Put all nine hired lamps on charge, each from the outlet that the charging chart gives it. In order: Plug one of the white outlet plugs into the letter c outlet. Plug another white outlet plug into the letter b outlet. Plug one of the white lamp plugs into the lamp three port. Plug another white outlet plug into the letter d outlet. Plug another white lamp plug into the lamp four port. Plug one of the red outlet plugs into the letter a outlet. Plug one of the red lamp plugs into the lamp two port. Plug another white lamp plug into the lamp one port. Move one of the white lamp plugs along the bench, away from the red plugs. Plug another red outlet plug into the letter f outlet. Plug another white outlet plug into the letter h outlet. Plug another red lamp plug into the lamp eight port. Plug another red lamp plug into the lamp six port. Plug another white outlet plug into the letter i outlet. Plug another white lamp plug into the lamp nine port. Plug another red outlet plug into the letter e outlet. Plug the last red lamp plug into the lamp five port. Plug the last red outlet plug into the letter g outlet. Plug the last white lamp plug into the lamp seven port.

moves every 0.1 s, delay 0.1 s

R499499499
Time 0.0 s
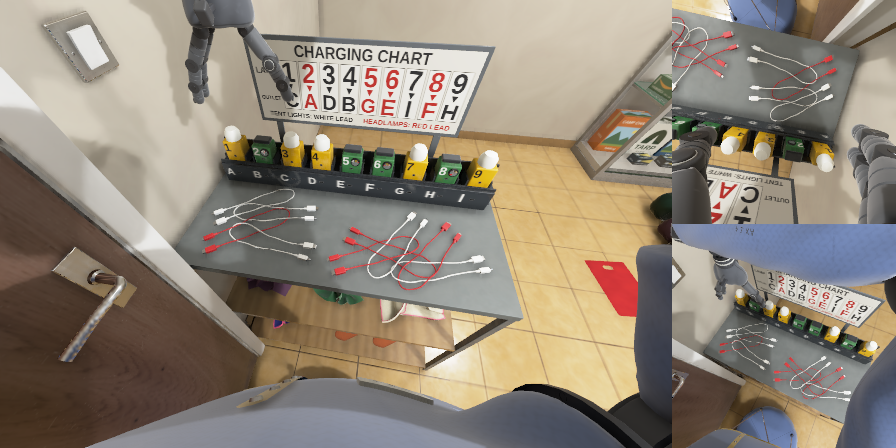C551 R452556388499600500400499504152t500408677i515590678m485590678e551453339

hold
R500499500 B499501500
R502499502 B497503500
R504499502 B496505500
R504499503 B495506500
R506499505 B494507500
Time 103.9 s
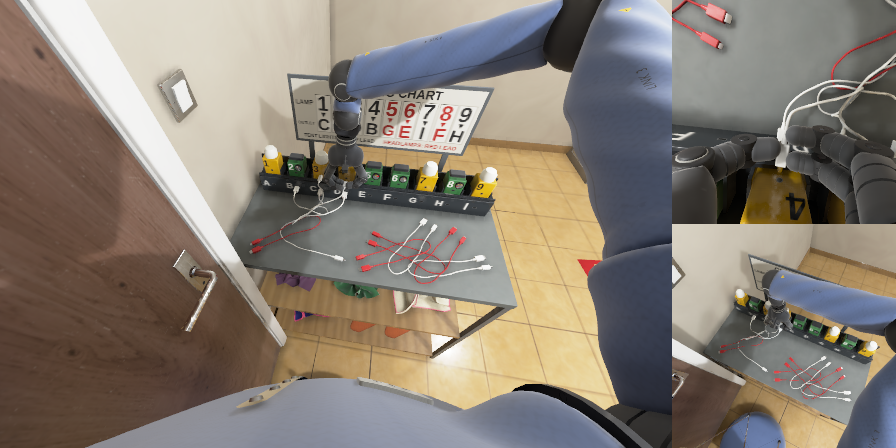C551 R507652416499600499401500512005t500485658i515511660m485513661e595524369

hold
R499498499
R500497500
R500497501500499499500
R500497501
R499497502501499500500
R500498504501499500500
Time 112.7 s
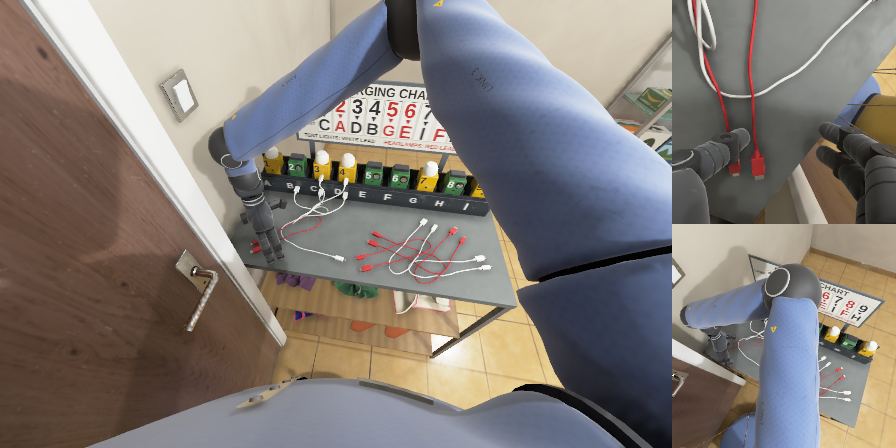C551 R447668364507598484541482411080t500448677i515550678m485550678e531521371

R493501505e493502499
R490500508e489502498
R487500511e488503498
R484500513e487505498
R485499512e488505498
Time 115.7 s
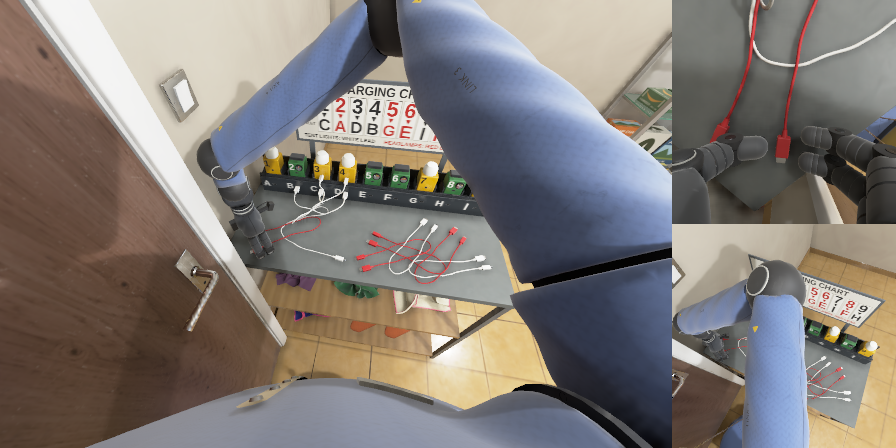C551 R436671367500600499557500418033t500472658i515527660m485527660e524520369

hold
hold
R499505500500498500500t500504500i500495500m500495500e504516504
R498511500501497500500e505526506
R499511499t500504500e504523505
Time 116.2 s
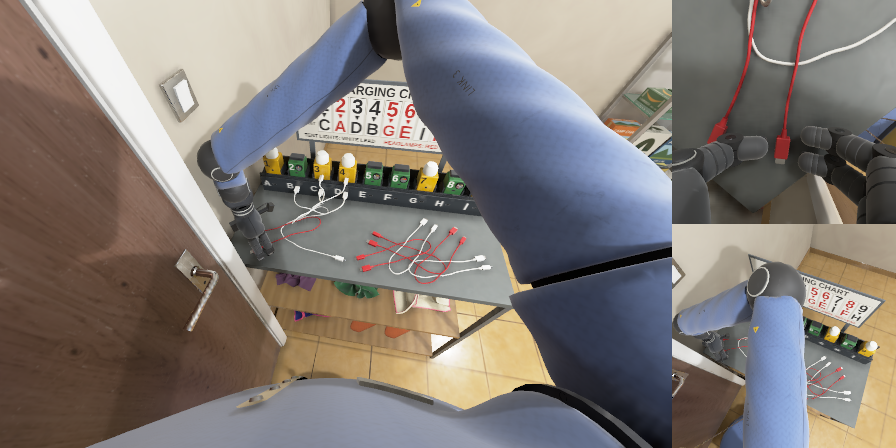C551 R436673367500600499558500419029t500473659i515524660m485524660e525525371

R500507499t500499500i500499500m500499500e500512502
R500503499t500502499i500497499m500498499
Rt500502500i500499500m500499500
Rt500502499i500498499m500498499
Rt500505498i500496499m500495499
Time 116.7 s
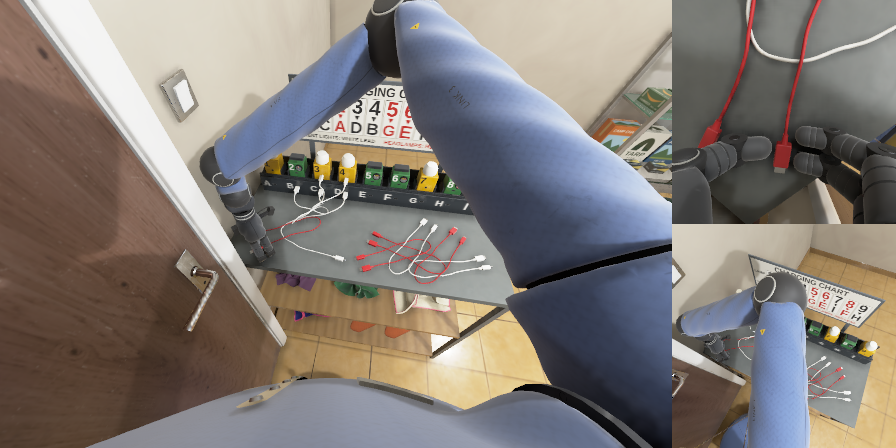C551 R436676367500600500559500419022t500477658i515521659m485521659e525528371

Rt500507497i500493498m500493498
Rt500512495i500490496m500490496
Rt500512494i500489495m500489495
Rt500511495i500490496m500489496
R500497500t500512494m500488495
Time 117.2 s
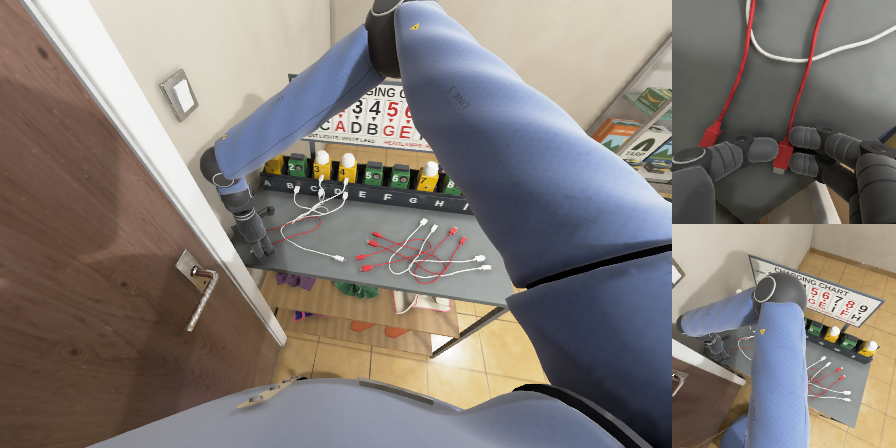C551 R436676367500600500559500419010t500483656i515513657m485516658e525528371

R502489503500501500500i500491497m500487495
R504480507500504500500t500513493i500490496m500487494
R502474514500516500500t500514493m500486494
R498473520500529499500i500490495
R496479526500538499500
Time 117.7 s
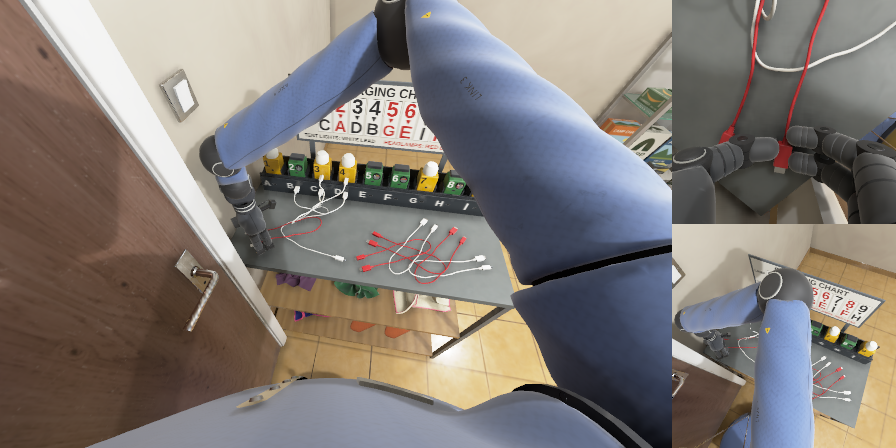C551 R437669371500600500550500413008t500483657i515512658m485516660e529524371

R495486529499542499500e506512503
R496491529500543500500t500515492i500489495m500485493e504515503
R498493528500544499500e503517503
R499494528500544499500e503518503
R500495528500544500500t500515491i500488493m500484492e504519503
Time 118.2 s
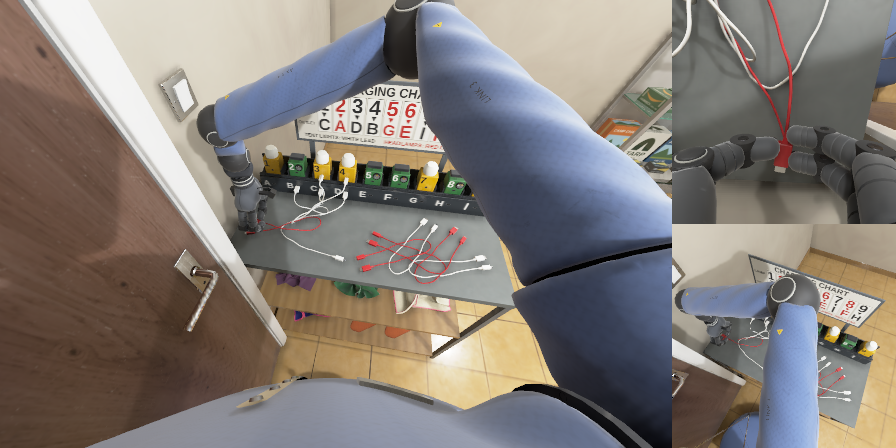C551 R436661388501600498467499406007t500484658i515512660m485516661e533531373

R500496528501544500500
R502497529501544500500e502517502
R504498529500544500500e498504500
R505499531500544500500e498505500
R505503532501541500500e499517501
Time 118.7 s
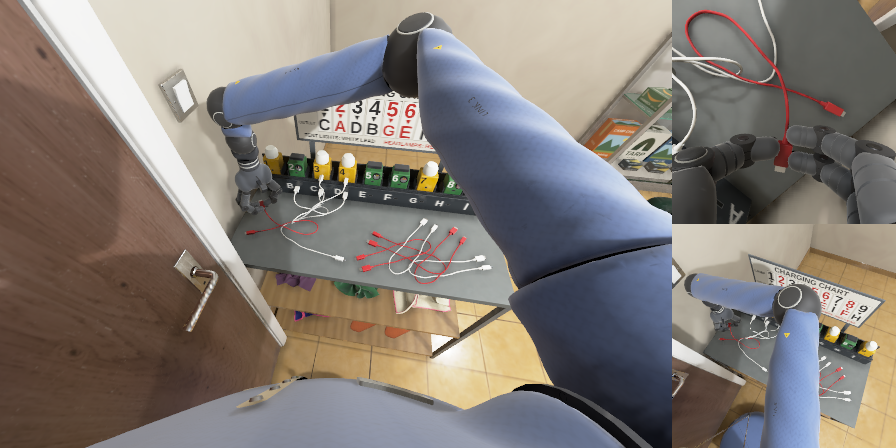C551 R437660404499600498408499461007t500484658i515512660m485516661e534537373

R505508534501538500500e498524501
R503512532500527500500e492523500
R499512529501516500500e486517499
R498509524501508500500
R497506517
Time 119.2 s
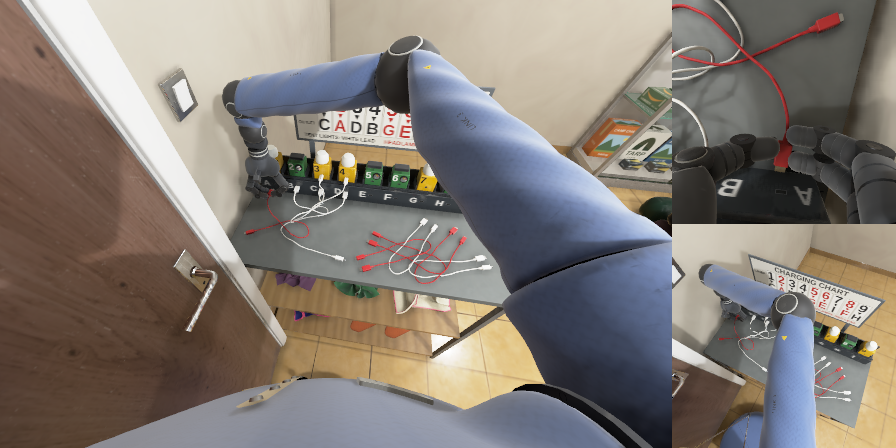C551 R439666421499600498401499512007t500484658i515512660m485516661e530547373

R498502509
hold
hold
hold
R500499499501499500500
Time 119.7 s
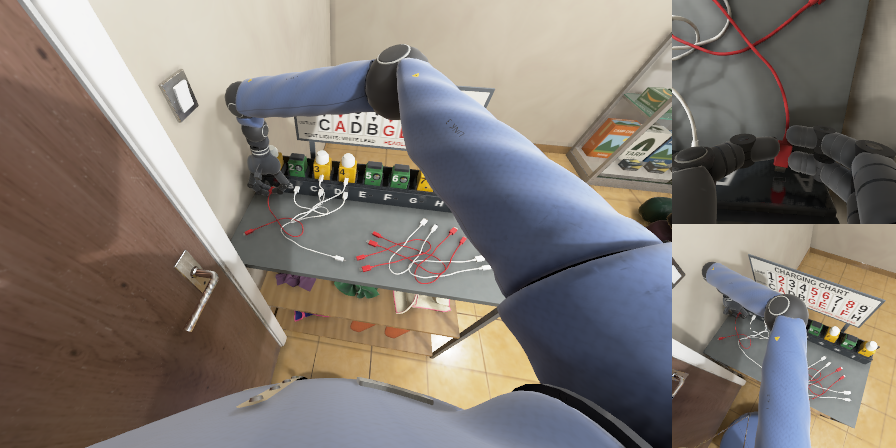C551 R439667425499600498401499513007t500484658i515512660m485516661e528547373

R500498499501498499500
R500497499501498498500
R500497500501497497500
R500497500500497497500
R500497499500497497500
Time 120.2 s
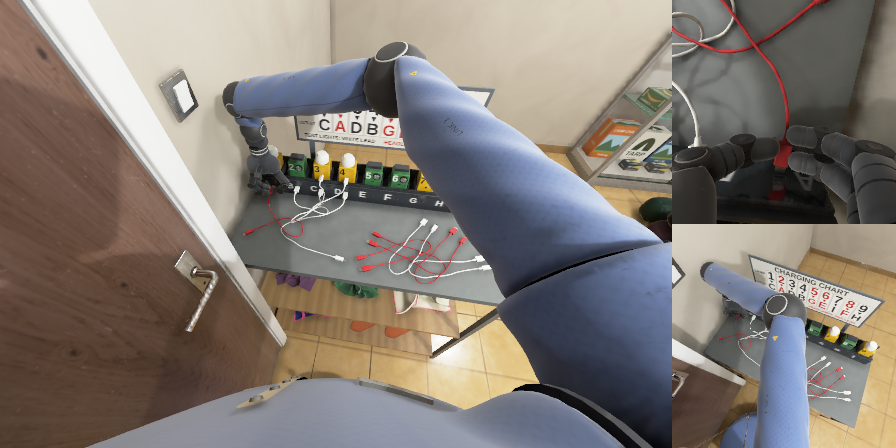C551 R439667425501600500400501509007t500484658i515512660m485516661e526546372

R501497500501497498500
R501498502501498498500
R501498504
R500498504
R501498504
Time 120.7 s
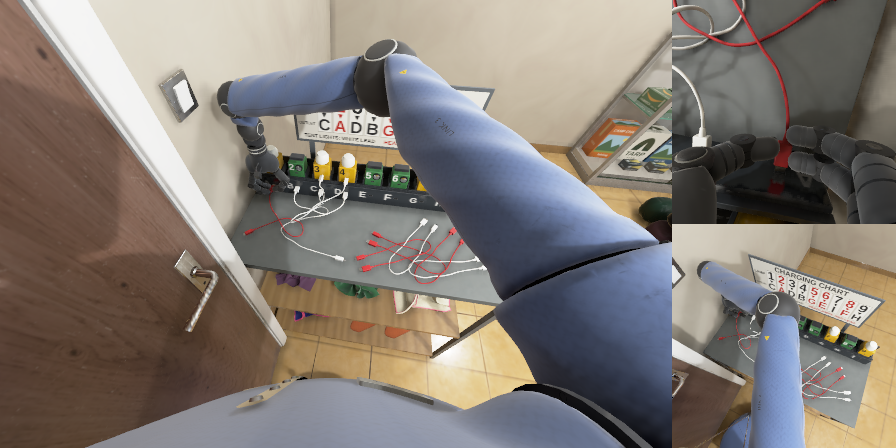C551 R439666426505600500400505506007t500484658i515512660m485516661e522545371

R501499504
R501498505
R501498507
R502499508
R502498509
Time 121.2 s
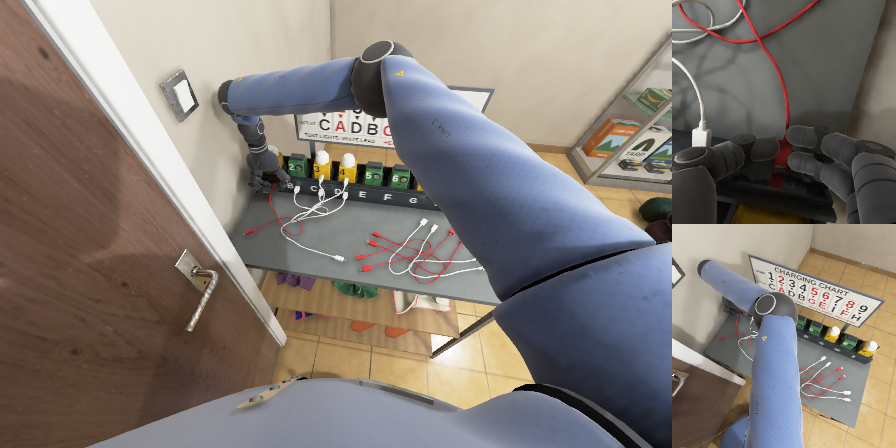C551 R439666429505600500400505505008t500484659i515512660m485515661e521546371

R502498509
R502498509
R500499499
R500499497
hold
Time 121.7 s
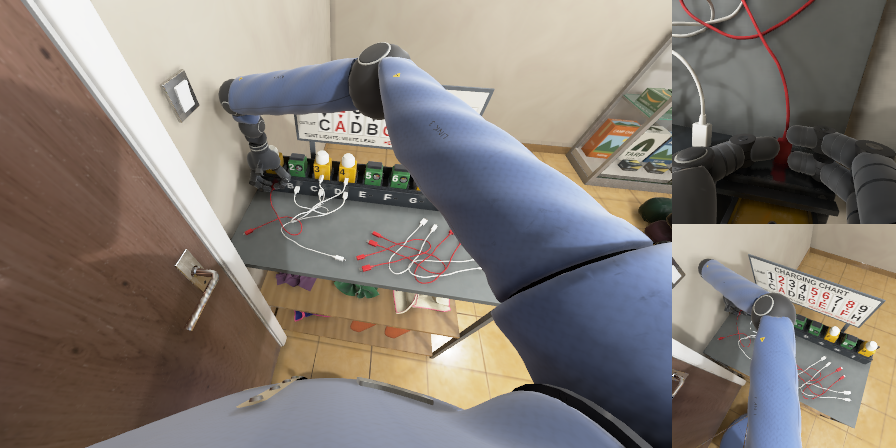C551 R440666430505600500400505506008t500484659i515512660m485515661e521546371

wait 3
R500499498
R500499497
hold
hold
R500498499
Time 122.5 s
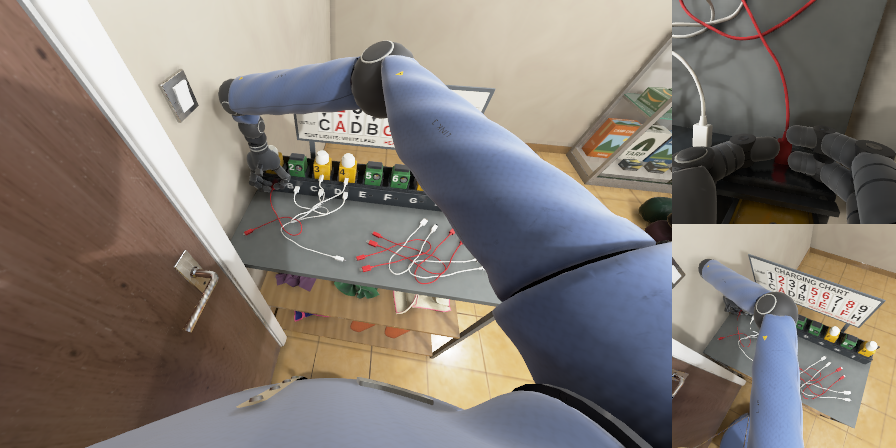C551 R440666429505600500400505506008t500484659i515512660m485515661e521546371

hold
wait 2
R500499498t500510494i500492496m500490495
R499499497t500502499i500499499m500498499
R499499496t500499500i500501500m500501500
Rt500497500i500503500m500503500
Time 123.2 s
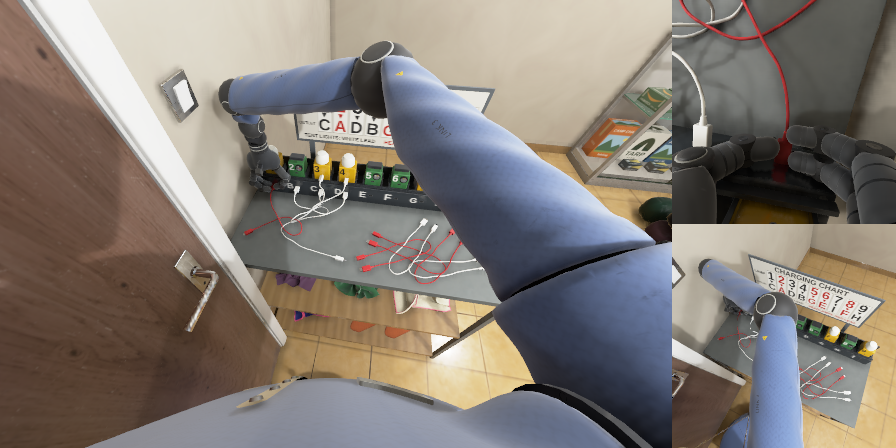C551 R440666429505600500400505506008t500483659i515512660m485516661e521546371

Rt500496500i500504500m500504500
Rt500494500i500508500m500506500
Rt500493500i500510500m500507499
hold
hold
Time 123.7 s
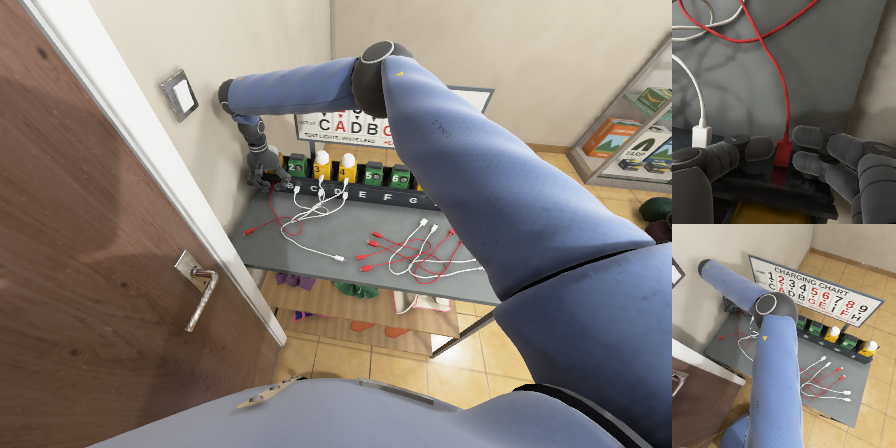C551 R440666429505600500400505506024t500476659i515521660m485523661e521546371

hold
hold
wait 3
R500496496
R501491487
R501485478500495501500e512478502
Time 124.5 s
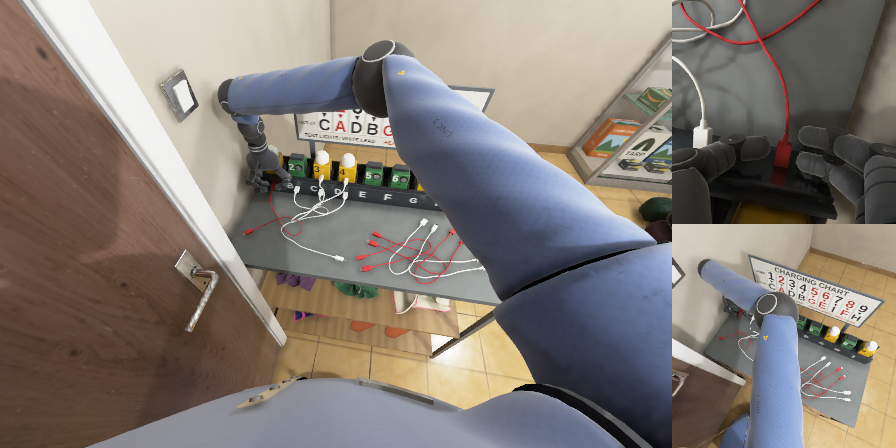C551 R440665428505600500400505506028t500474659i515524660m485525660e522545371

R501478472500483501500e512466501
R500474470499471500500e510465499
R496476471499463500500e505471498
R491482472499459501500
R488487473499458501500
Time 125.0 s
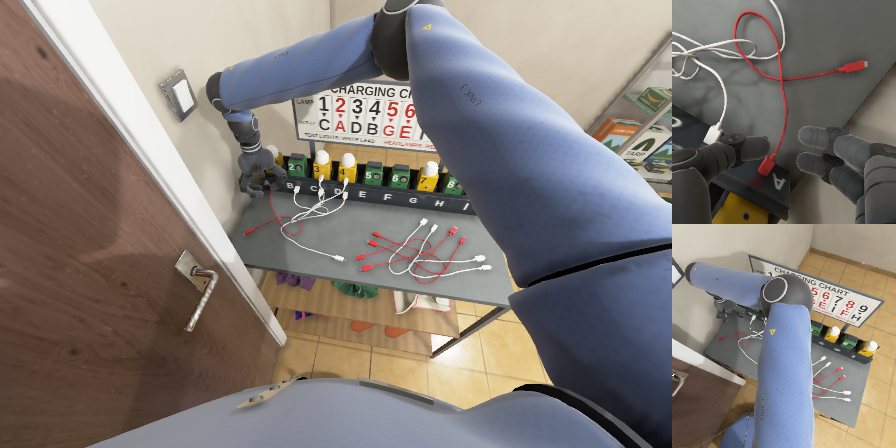C551 R438654412502600503412503453028t500474659i515524660m485525660e529527371

R488491473499458500500
R488494473499458500500
R489497473498457500500
R489501473498458500500
R489505474499458501500
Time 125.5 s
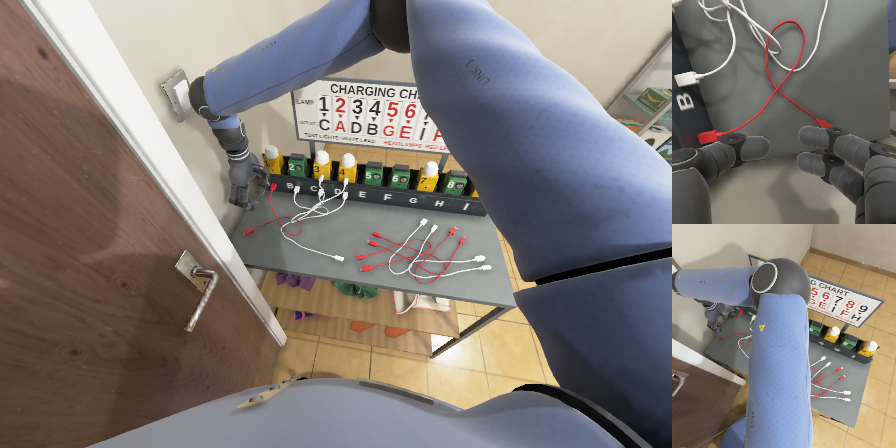C551 R431652398500600502472502404028t500474659i515524660m485525660e525517368

R490509475499458501500
R491515477499459500500
R493522480499461500500e491518502
R494526486499466500500e498533507
R496528490499474500500e501538508
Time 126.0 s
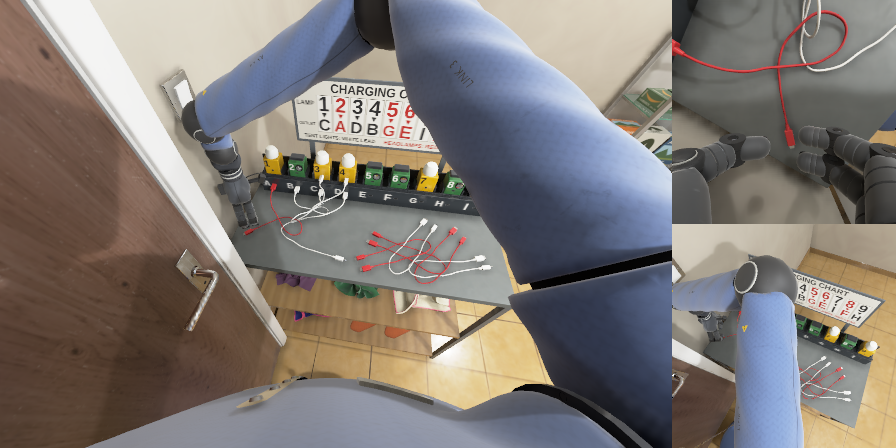C551 R427662388499600500544500410028t500474659i515524660m485525660e520520368

R497525492500483500500e496528504
R498520493500492500500e496519502
R498513494
R499506497
R500501499501500500500
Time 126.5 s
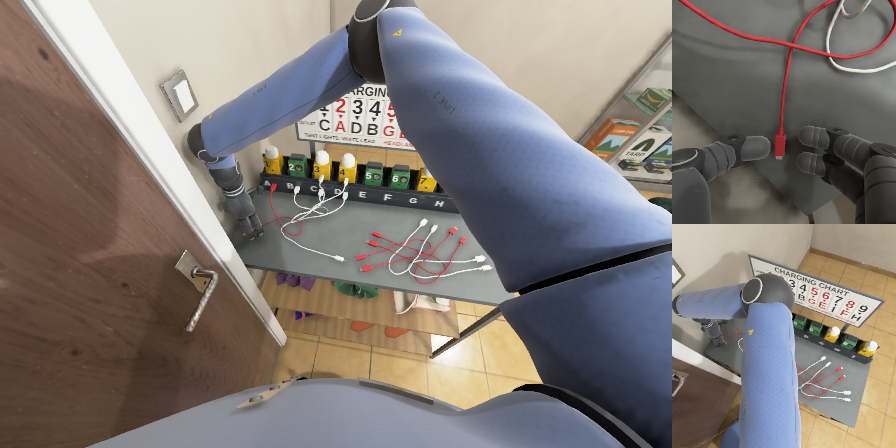C551 R426672385500600499558500418028t500474659i515524660m485525660e518530369

hold
hold
R499505501t500502500i500499500m500499500e504515503
R499511502500501500500t500506499i500497499m500497499e504525504
R500511501t500504500i500496500m500496500e502524503
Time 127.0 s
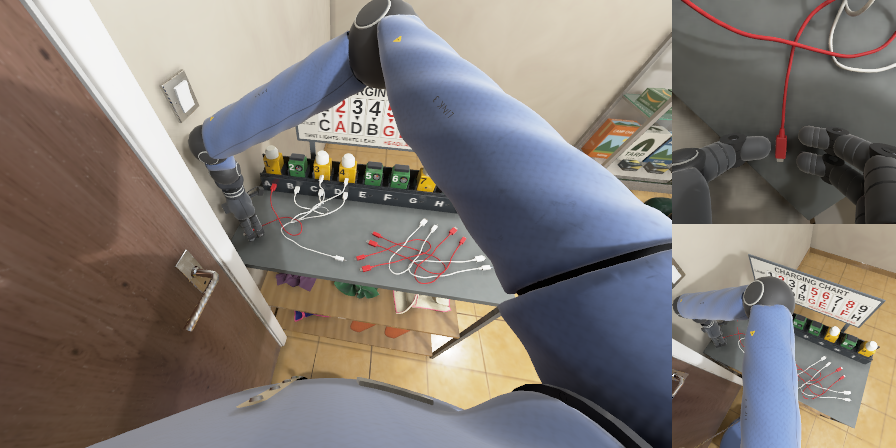C551 R426674385500600500558500418025t500476658i515523660m485524660e519534370

R500507500t500503499i500497499m500497499e500512501
Rt500507496i500494497m500494497e499504500
Rt500499500i500499500m500499500
Rt500501499i500497499m500497499
Rt500496503i500502502m500501502
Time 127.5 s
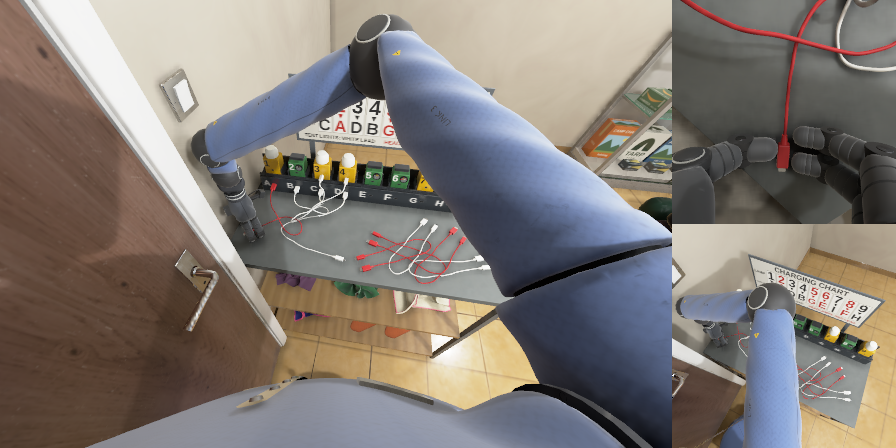C551 R426676385500600500557500418016t500480657i515519659m485519659e519537370

Rt500498502
R500500499
Rm500501501
R500502498i500502501
Rt500498501m500502501
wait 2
Rt500504501i500497501m500496501
Ri500496501
Rt500504501
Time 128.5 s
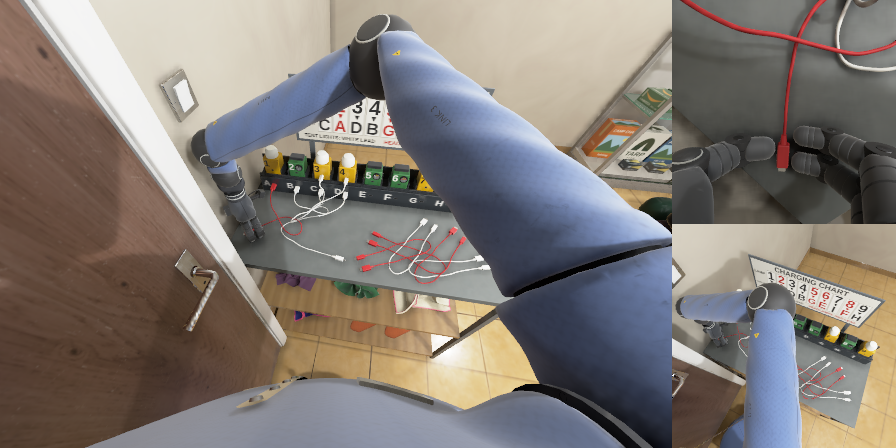C551 R426676385500600500557500418015t500480658i515518660m485518660e519537370

R499502499t500504500i500495500m500495500
Ri500495500m500495500
Rt500498500m500501500
Ri500496500m500501500
R500502499t500501500i500499500m500499500
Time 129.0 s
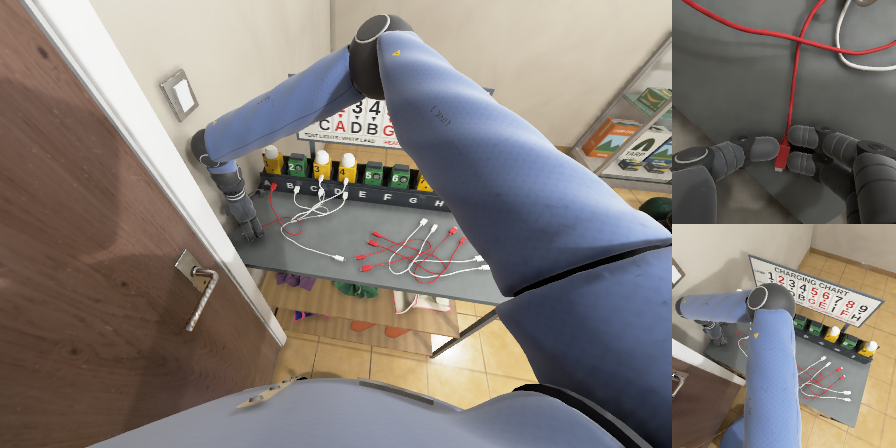C551 R425676385500600500557500418009t500482658i515512659m485515659e519537370

Rt500508497i500495498m500493498
Rt500514493i500491495m500489495
R500497499t500515492i500489494m500487494
R500486499500502500500i500489494
R504476501500508500500t500515491i500489494m500487493
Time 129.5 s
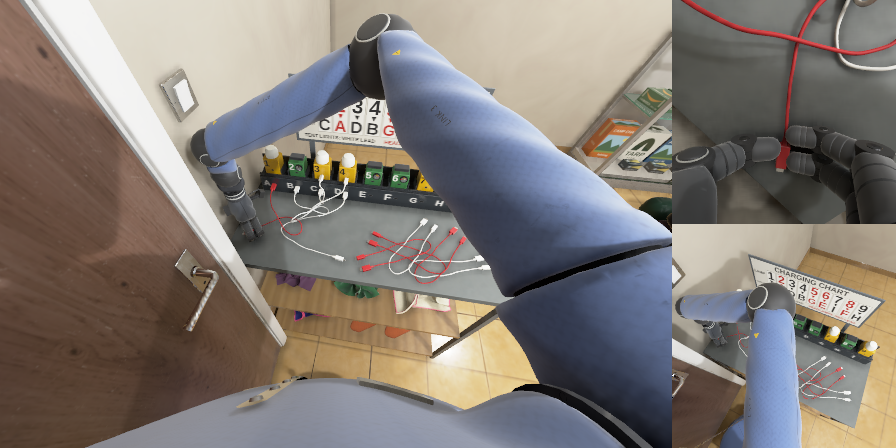C551 R426674385500600500556500417005t500485658i515511659m485513660e520535370

R512470506500520500500m500486493
R520472509500532499500i500489494
R524477511500540499500
R525482510500543500500
R524485508499544500500e530508506
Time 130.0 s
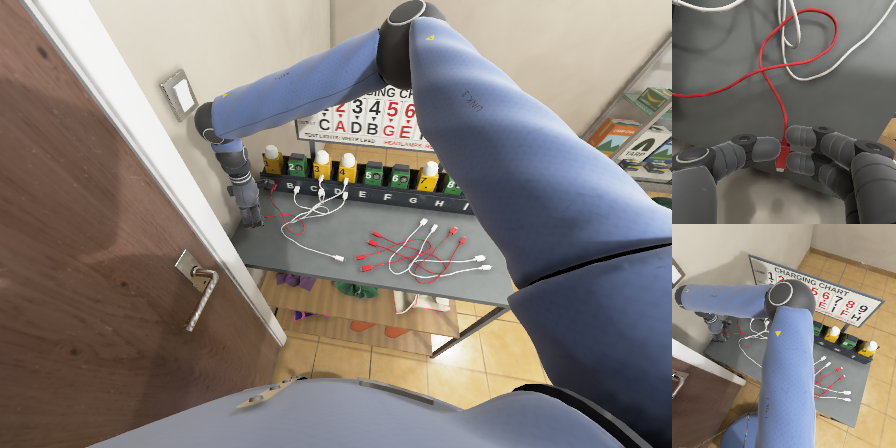C551 R436661390500600500500500400004t500485658i515511659m485513660e534534373

R522487507499544499500e521498503
R522489509499544499500e517490501
R521489513500543499500e516484500
R523489519500543500500e520492501
R523489525499543500500e522502502
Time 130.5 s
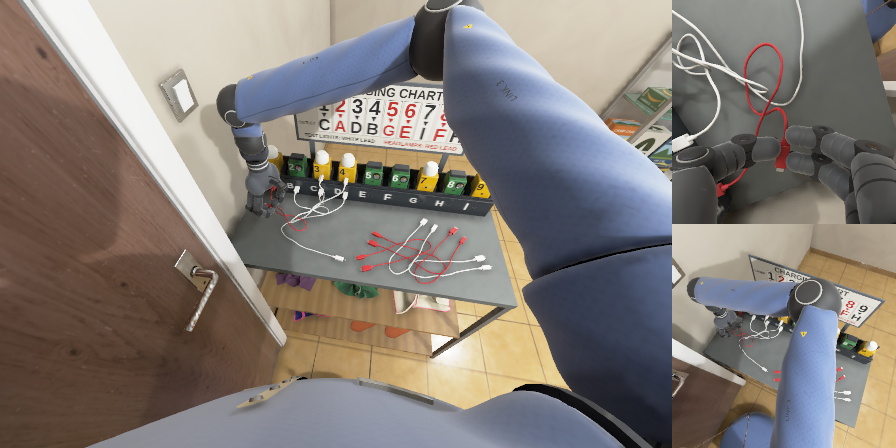C551 R447656396500600500433499426004t500485658i515511659m485513660e544530374

R524491527499543500500e519499501
R523491528499542500500e515494500
R520492529500540500500e513502501
R516495531500534500500e509512502
R510499532500523500500e502511501
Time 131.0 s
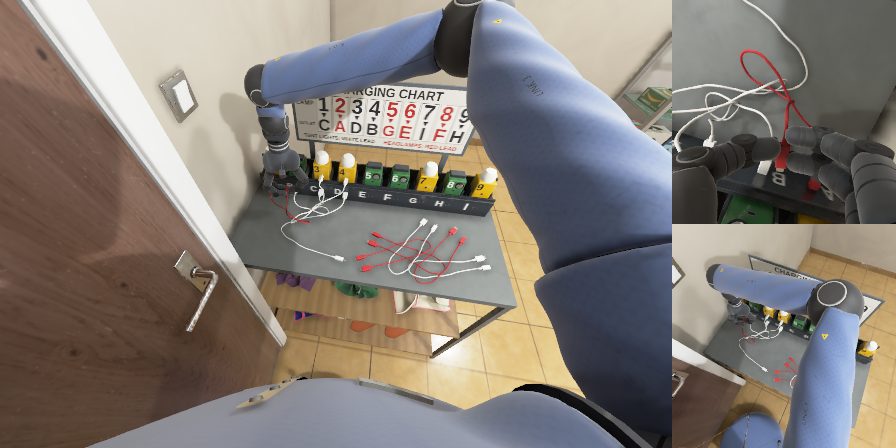C551 R459652411498600499400498495004t500485658i515511659m485513660e554529375

R506502530500513500500
R503501523501506499500
R502500516
R501500507
hold
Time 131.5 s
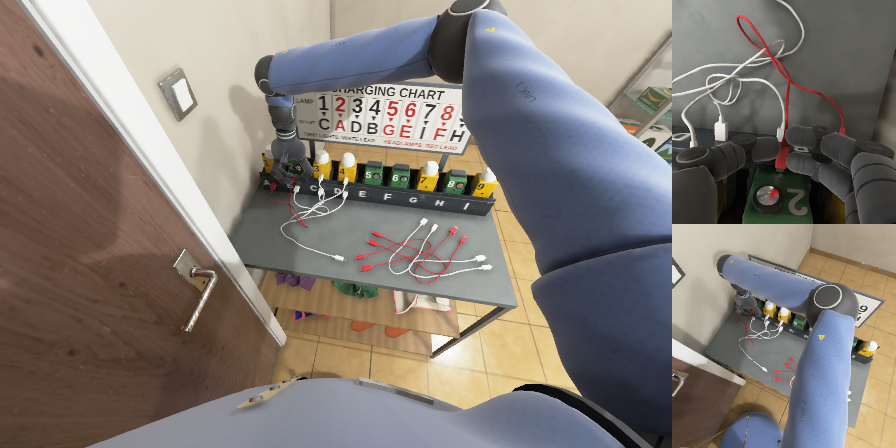C551 R462652424499600499401499513004t500485658i515511659m485513660e553532375

hold
hold
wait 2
R498499498
hold
hold
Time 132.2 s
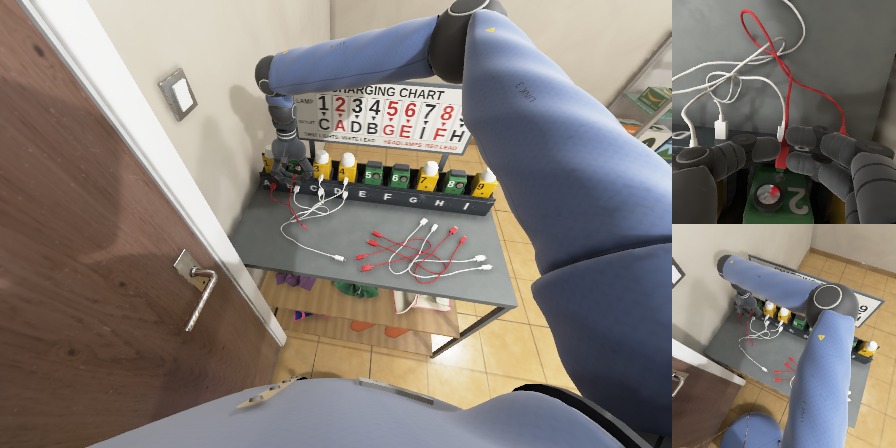C551 R462652424499600499401499512004t500485658i515511659m485513660e553532375

hold
R499498499
R499498500500498500500
R500497501500497499500
R500497501500497498500
R500497502
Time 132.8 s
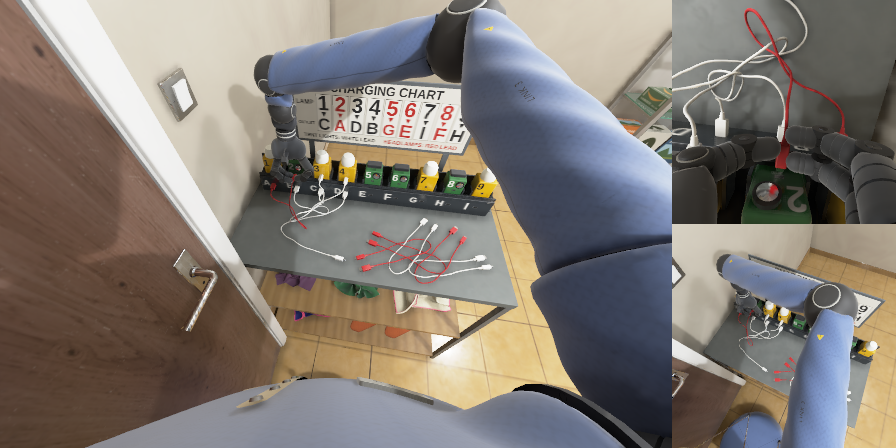C551 R462652425499600499400499510004t500485658i515511659m485513660e552531375

R500498503
R500499504
R500499504
R500499505
R500498506
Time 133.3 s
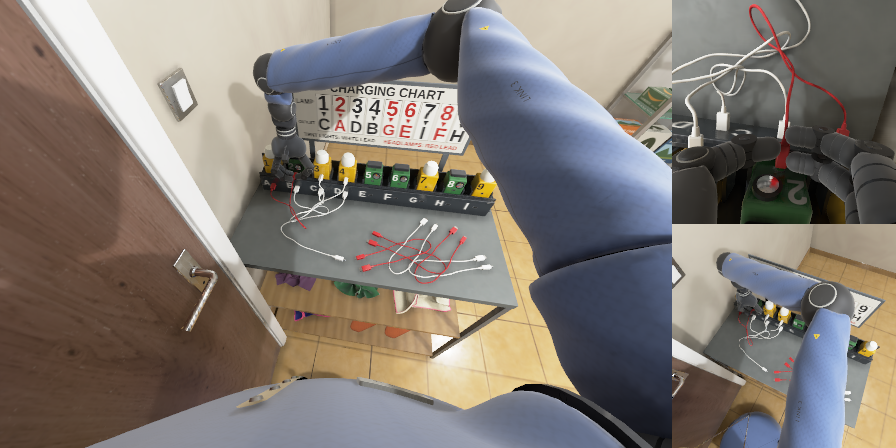C551 R462651427500600499400500509004t500485658i515511659m485513660e550531375

R501498506
R501498507
R501499508
R501499508
R499499499
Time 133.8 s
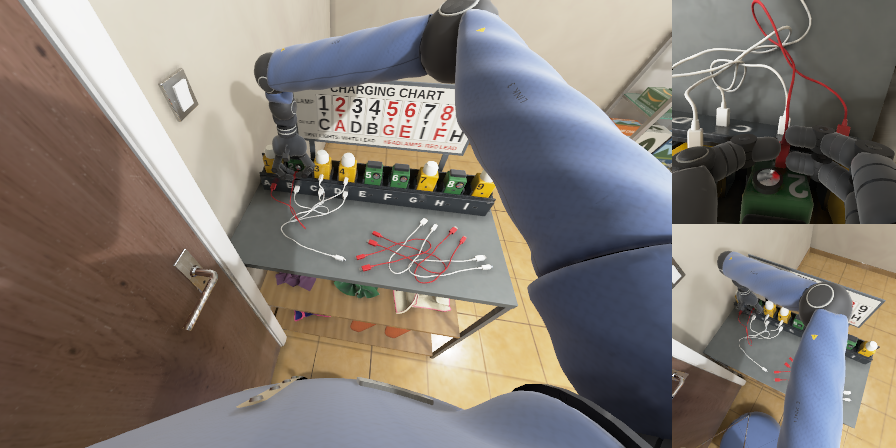C551 R463651429500600499400500508005t500485658i515511659m485513660e550531375

hold
R499499499
hold
hold
hold
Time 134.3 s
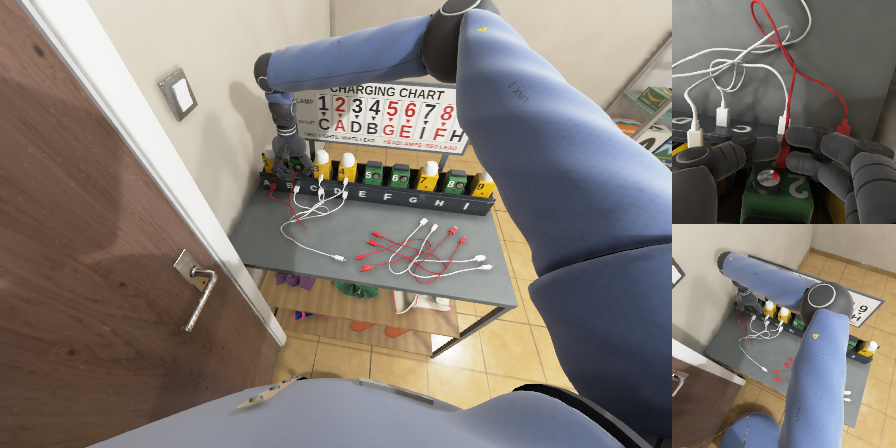C551 R463651428500600499400500509005t500485658i515511659m485513660e550531375

R500498498
R499498497
R499499497500499500500
hold
hold
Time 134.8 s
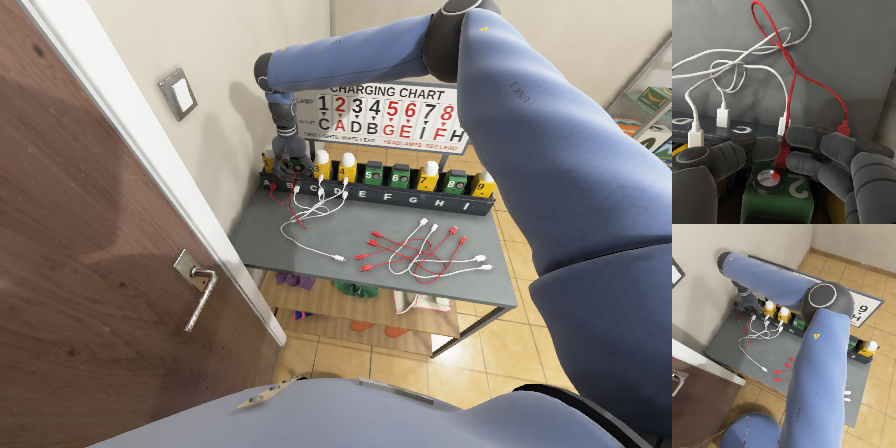C551 R463651428500600499400500508005t500485658i515511659m485513660e551531375

Ri500488494
Rt500510493i500494496m500492495
Rt500498498i500505499m500503498
R499498499t500490501i500513501m500510500
Rt500488502i500514502m500511500
Rt500490501m500509501
Rt500496500i500504501
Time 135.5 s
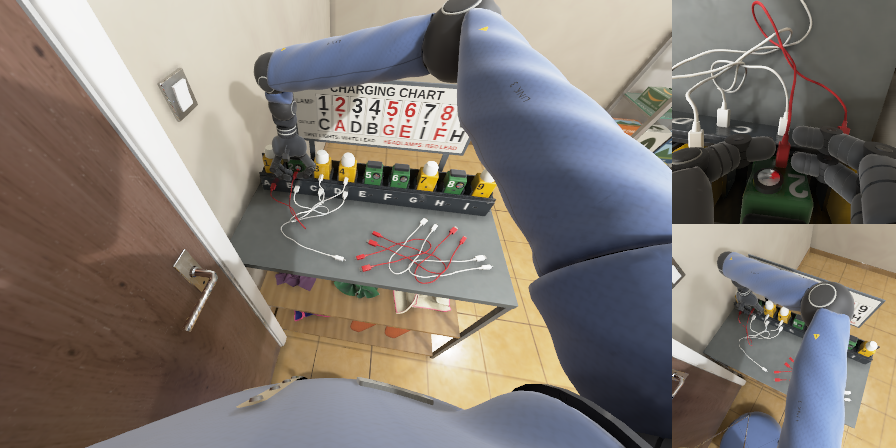C551 R463651428500600499400500508021t500477659i515521660m485521660e551531375

Rt500500499i500501500m500501500
Rt500501500
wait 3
R499498497
R497495488e500493499
R495492476500497500500e501480497
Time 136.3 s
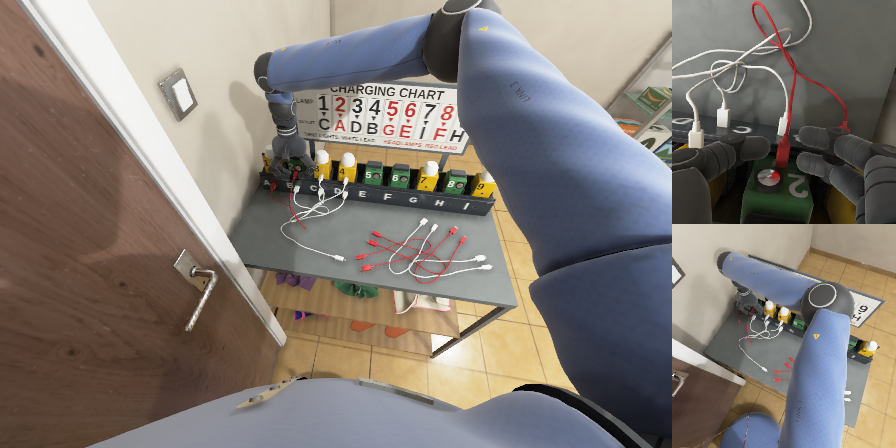C551 R463651428500600499400500508028t500474659i515524660m485525660e551531375

R495491465500484500500e502475496
R497491460500471500500
R502494459500462499500
R507497461499457499500e512489498
R510499463499456500500e514490498
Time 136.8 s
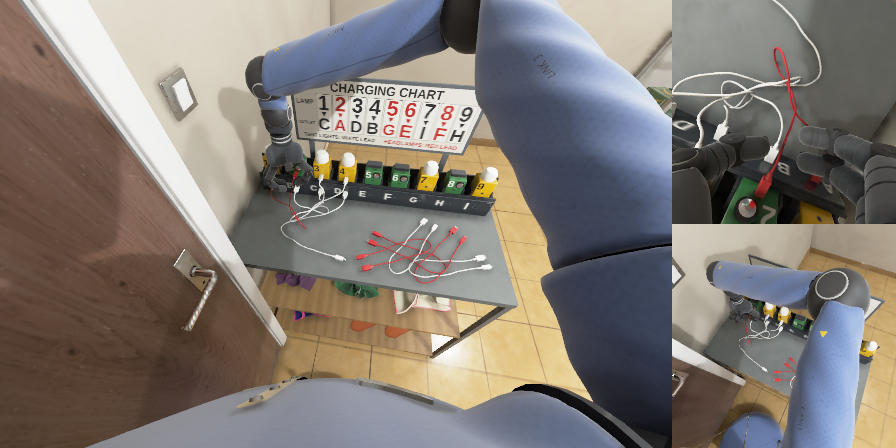C551 R462647410501600500405501470028t500474659i515524660m485525660e554518373

R512500464499456500500e512486497
R511500465499455500500e508484496
R511500467499455500500e506482495
R512500473499455500500e505481494
R514500480499455500500
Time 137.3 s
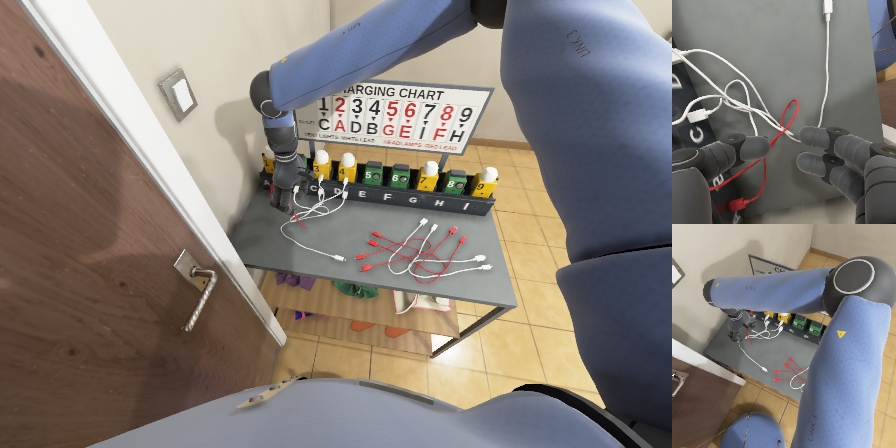C551 R468648390500600501466501406028t500474659i515524660m485525660e560507370

R515501486499455500500
R515501489499455500500
R515500490500454499500e502482494
R514500489500454500500e500481493
R514501487499454500500e501483493
